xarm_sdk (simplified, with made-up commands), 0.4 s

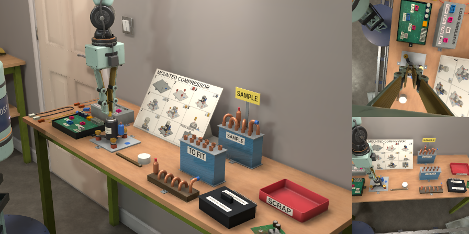R 508 60 846, 0 0 -100, 72 70 0, 12. Base. Camera 815 -1655 1458, -3 93 -35, 100 3 0
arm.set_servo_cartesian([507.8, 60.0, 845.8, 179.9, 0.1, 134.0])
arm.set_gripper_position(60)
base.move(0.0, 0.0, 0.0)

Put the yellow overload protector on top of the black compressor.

arm.set_servo_cartesian([509.1, 60.0, 838.9, 179.9, 0.1, 134.1])
arm.set_gripper_position(52)
base.move(0.0, -0.1, 0.0)
